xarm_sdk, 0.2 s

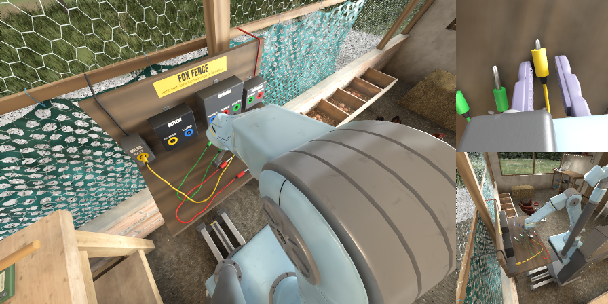R 212 496 16, 39 18 -90, 45 -89 1, 24. Camera -18 240 507, 33 43 -84, 80 -60 0
arm.set_servo_cartesian([211.6, 495.5, 16.0, 179.3, -25.2, 27.0])
arm.set_gripper_position(286)

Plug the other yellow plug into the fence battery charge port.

arm.set_servo_cartesian([213.9, 493.8, 13.9, 179.2, -25.3, 26.9])
arm.set_gripper_position(6)
